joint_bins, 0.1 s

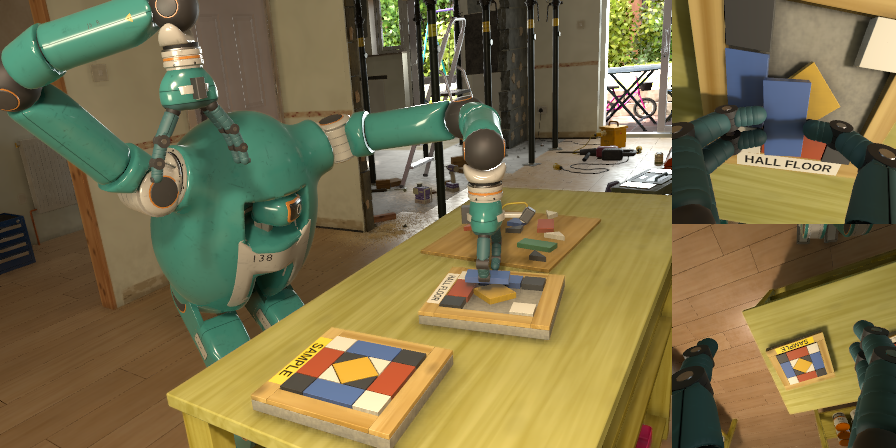R joints 27 135 40 107 141 -101 -42, 357 -256 326, 0 0 -100, 0 100 0, 126, tips 0 -75 146, 12 74 147, -12 74 147. L joints 119 57 -82 83 -82 86 -9, 593 157 52, -1 1 -100, 49 -87 -1, 31, tips 0 25 130, 12 -23 131, -12 -23 131. Torso joints 330. Base. Camera 1192 -651 468, -76 59 -28, 64 76 -10

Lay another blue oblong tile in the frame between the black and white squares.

128 128 128 128 128 128 128 255 128 128 128 128 128 128 128 128 128 129 115 128 111 127 129 119 33 128 128 128 128 128 128 128 128 128 128 128 128 128
